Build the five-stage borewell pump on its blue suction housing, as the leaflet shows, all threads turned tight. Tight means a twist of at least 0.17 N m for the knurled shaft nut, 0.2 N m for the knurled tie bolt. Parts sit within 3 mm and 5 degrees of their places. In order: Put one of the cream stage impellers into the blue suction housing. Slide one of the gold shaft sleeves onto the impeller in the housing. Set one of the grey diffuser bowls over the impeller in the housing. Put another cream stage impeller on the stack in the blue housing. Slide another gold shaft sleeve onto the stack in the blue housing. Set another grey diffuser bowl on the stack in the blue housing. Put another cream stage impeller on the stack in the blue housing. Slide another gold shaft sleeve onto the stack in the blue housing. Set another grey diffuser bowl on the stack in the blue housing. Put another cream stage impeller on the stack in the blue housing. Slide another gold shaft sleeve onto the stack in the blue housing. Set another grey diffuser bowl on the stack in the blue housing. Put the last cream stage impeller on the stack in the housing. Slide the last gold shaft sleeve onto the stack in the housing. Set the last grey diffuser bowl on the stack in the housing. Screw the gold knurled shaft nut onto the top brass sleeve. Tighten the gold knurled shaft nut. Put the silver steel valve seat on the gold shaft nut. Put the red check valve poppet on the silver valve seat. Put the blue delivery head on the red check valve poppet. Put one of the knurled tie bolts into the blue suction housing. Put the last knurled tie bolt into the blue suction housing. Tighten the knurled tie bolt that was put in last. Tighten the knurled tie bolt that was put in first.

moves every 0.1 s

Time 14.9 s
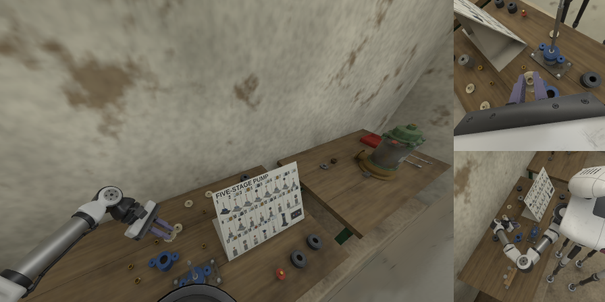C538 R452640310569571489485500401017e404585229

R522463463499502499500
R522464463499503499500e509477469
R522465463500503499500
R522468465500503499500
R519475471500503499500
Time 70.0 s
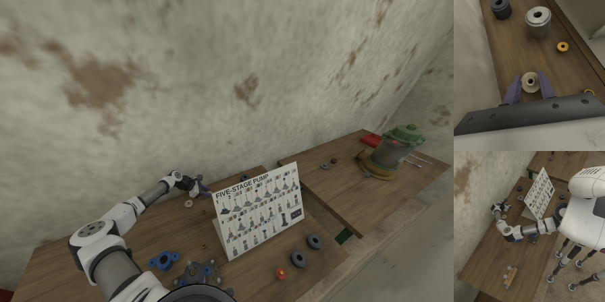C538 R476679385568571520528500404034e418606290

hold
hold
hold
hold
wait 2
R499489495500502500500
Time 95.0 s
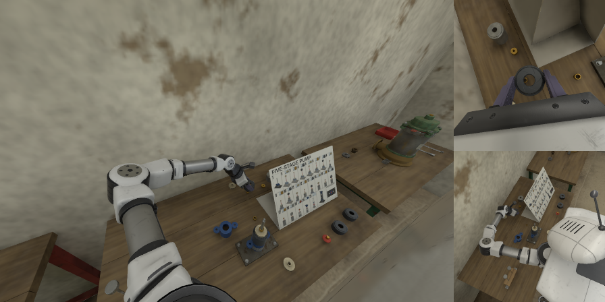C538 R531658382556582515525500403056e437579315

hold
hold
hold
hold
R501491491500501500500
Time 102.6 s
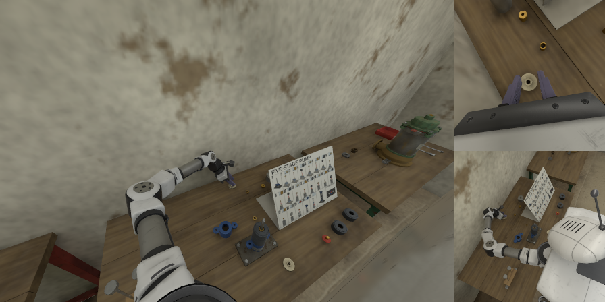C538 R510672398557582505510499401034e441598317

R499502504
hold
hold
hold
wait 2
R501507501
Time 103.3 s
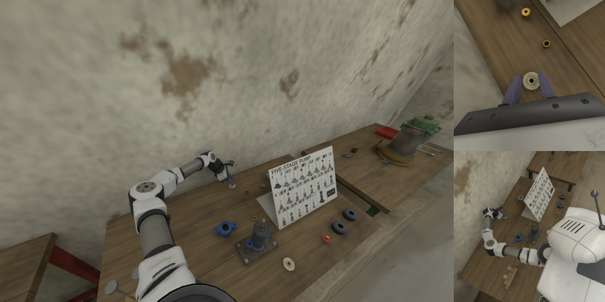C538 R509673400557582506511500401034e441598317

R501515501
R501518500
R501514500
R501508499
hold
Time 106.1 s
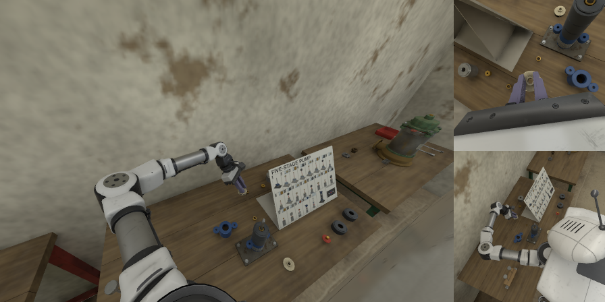C538 R521645362551582475456500410017e431581311

R510467457499519500500
R510468456499520500500e499482498
R510469456499519500500e502481500
R510469457499519499500
R510472457499518499500
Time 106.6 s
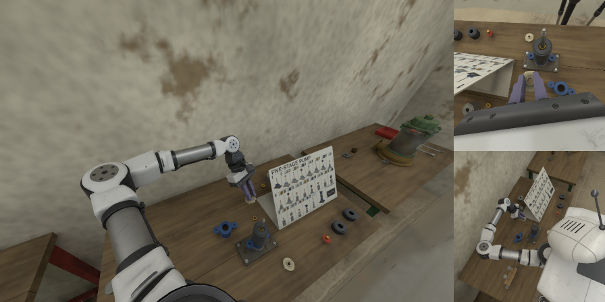C538 R526629340540582459429500430017e431573310

R509476459500518500500
R507483466500514500500
R505489476499510500500
R503495488499505500500
hold
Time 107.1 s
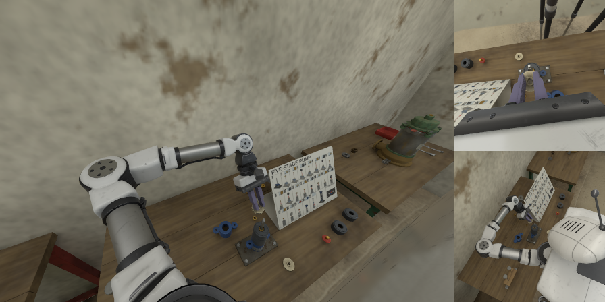C538 R530621325530582452415500447017e432569311

hold
hold
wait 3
R506501489
R512502479e502496501
R513506479e501497501
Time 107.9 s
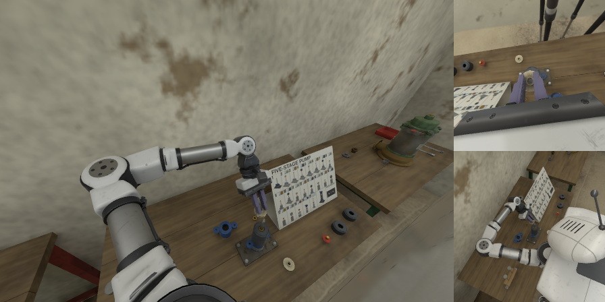C538 R532621321530582451415500447017e433569311

R509510486
R504513493
R501514497
R500515499
R500518500
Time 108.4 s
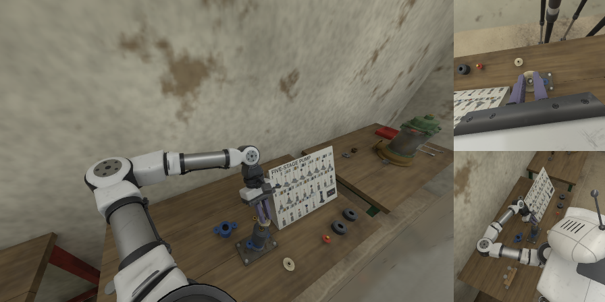C538 R534627317530582451415500447017e433571312

R500525500
R500531500
R500533500
R500528500
R500521500
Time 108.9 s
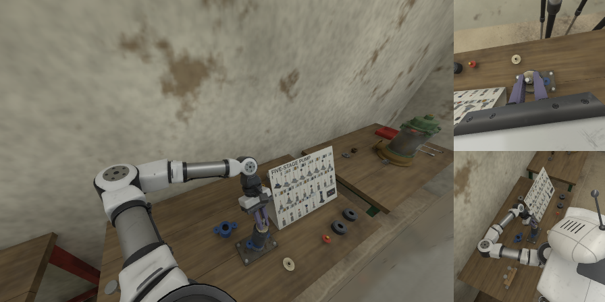C538 R534639317531582451415500447017e433578313

R500516500
R500511500
hold
hold
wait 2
R500506500
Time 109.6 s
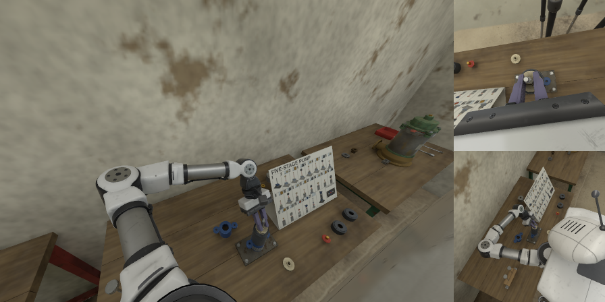C538 R534641318531581451415500447017e433579313

R500502500501500501515
R500501500
hold
hold
hold
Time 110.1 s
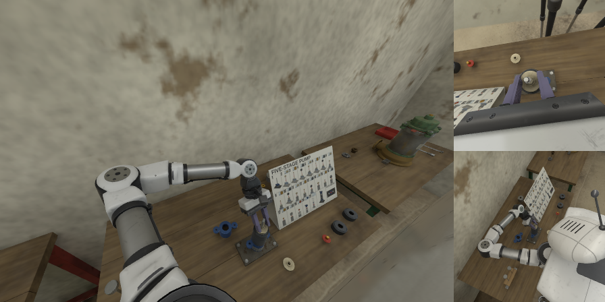C538 R534641317530582452415500447032e433578313

hold
hold
hold
hold
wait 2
R495493509
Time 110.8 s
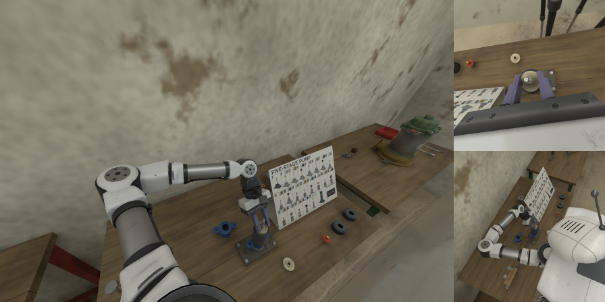C538 R534641317530582452415500447032e433578313

R490487520
R487494534e503496502
R488509542500501500503
R493526542500500500500
R500539535
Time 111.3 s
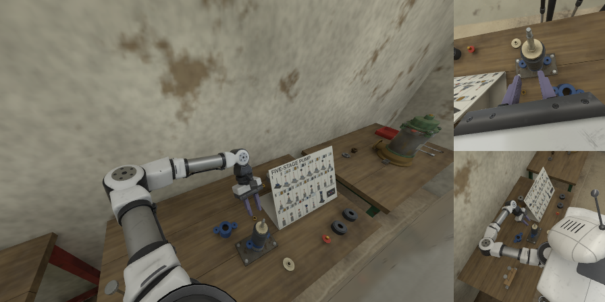C538 R529644335530582451415500447035e436580315

R505548527
R509551523
R511551520
R512548517
R510539513
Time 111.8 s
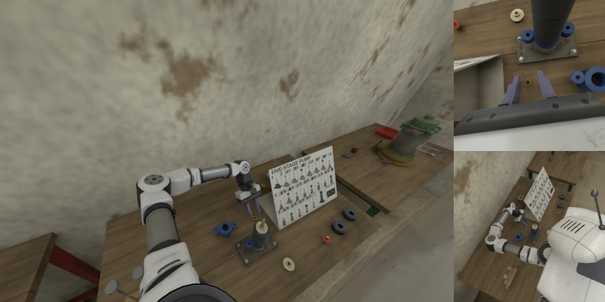C538 R534669346530582451415500447035e446594321

R508527509501501500500
R505514504
hold
hold
hold
hold
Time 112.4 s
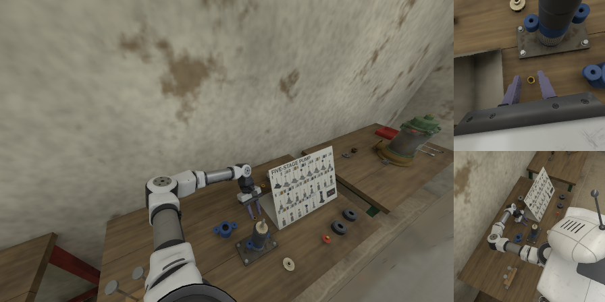C538 R536674348530582451415500448035e450599323

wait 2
R501508499
R502516498
R502519498
R501515499
R500510499
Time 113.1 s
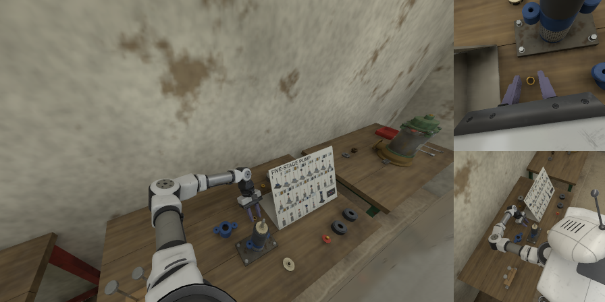C538 R536680347530582451415500448035e452602323

hold
hold
R500499501500500500465
Re501496502
R500500500
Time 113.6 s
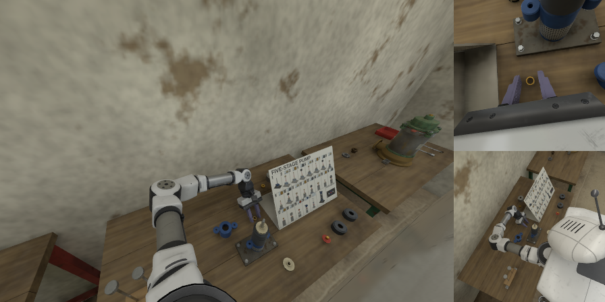C538 R536681347530582451415500448028e452602323

hold
hold
R500500500
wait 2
R500488499
R500474497
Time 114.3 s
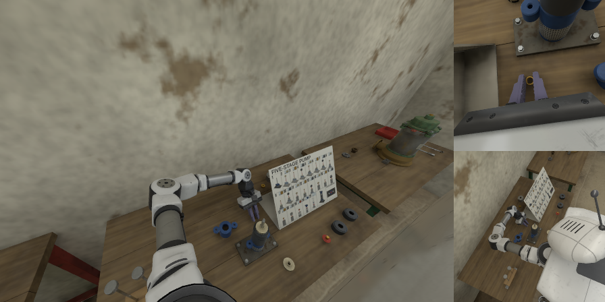C538 R536680347530582451415500448016e451601323

R498460493
R495454488
R493450485
R492450483
R492450482499500500500
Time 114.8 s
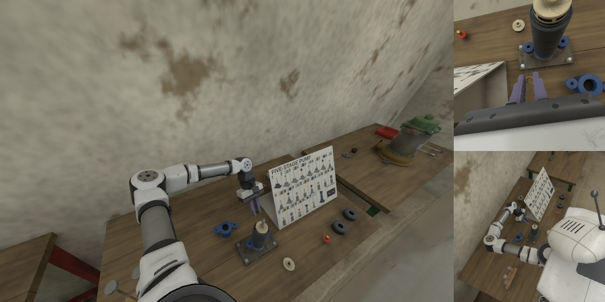C538 R534657341530582452415500448016e443588320

R492450481
R493451480e484470488
R493452478
R495454477
R498457476
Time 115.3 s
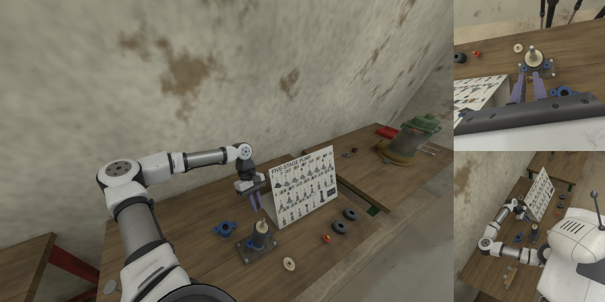C538 R530631330530582452415500448016e435573313

R501468478
R502480483
R502491490
hold
hold
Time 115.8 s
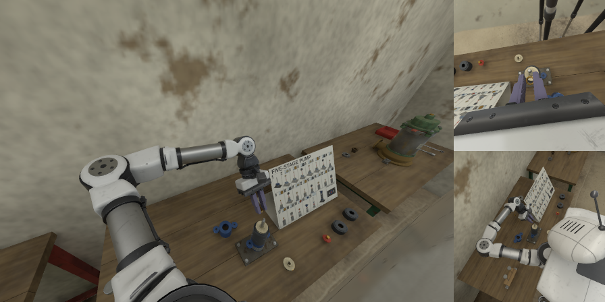C538 R531622323530582451415500448016e433568311

hold
hold
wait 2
R505500491
R509501484
R509505485
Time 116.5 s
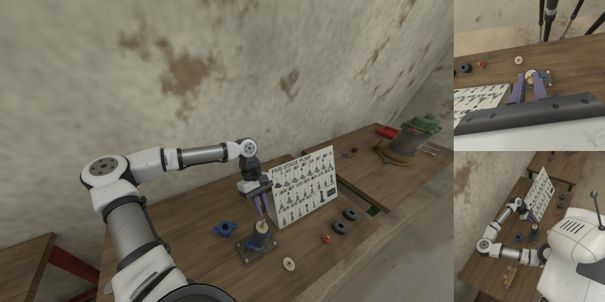C538 R533622319530582451415500448016e433568311

R505510492
R502513497
R501514499
R500515499
R500518500e499504501
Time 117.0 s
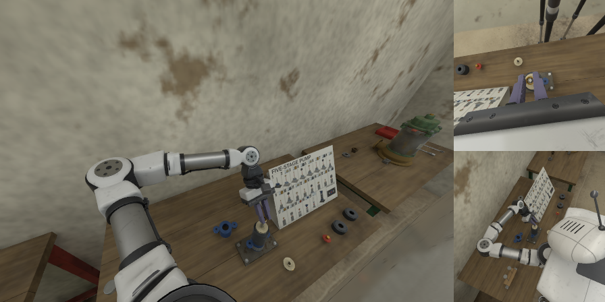C538 R534628317530582451415500448016e433571312

R500521500e501505502
R500521500e501508502
R500517500
R500511500
hold
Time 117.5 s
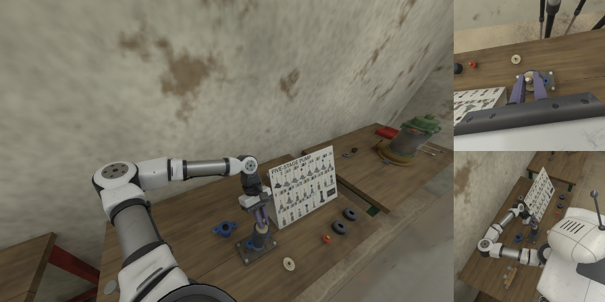C538 R534637317530582451415500448016e434575313

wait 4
R500500500
hold
hold
hold
R500500500500500500516
hold
hold
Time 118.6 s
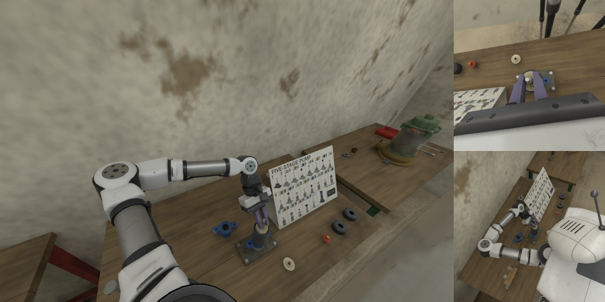C538 R534637317530582451415500448023e434575313

hold
hold
hold
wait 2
R495493509
R492487519
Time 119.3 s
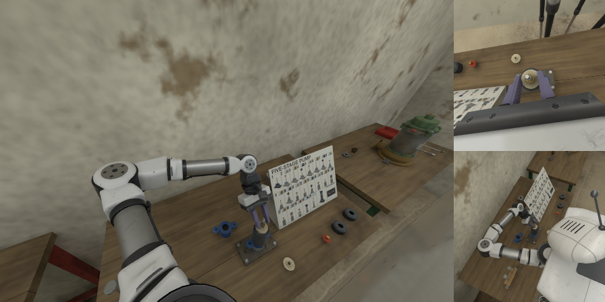C538 R533636320530582451415500448032e433575312

R501487532503500501500
R516493538505501503500
R533502533506500504500
R545508523506499504500
R552513513506497504500e546494526
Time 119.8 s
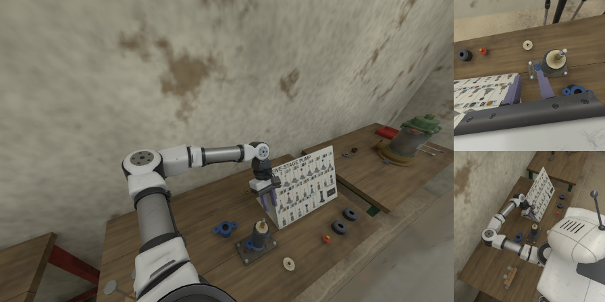C538 R546635334526587458415500447032e446572322

R553514507506497504540
R554515503506496503540
R553516500506496503540
R553517497506496503540
R552518496505496503540
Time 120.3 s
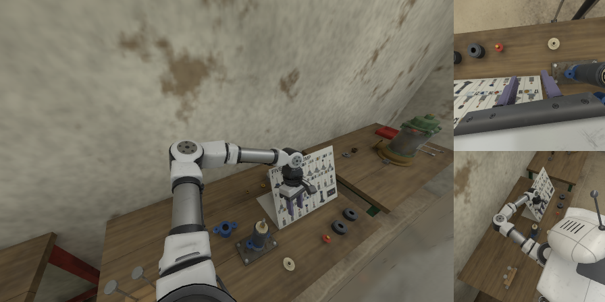C538 R573643335522592468418499442055e471571332

R552518495505496503527
R551519495505496503500
R551519494505496503500
R550520494505496503500
R550521494505497503500
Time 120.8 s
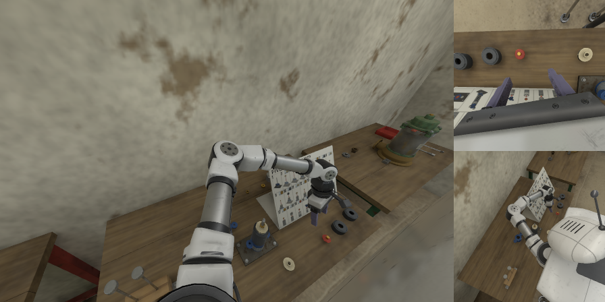C538 R599653332518595476423499437075e499574335

R550522495505497503500
R550522498505497503500e558510488
R549523501505497503500
R547524506505498503500
R543524510504499503500
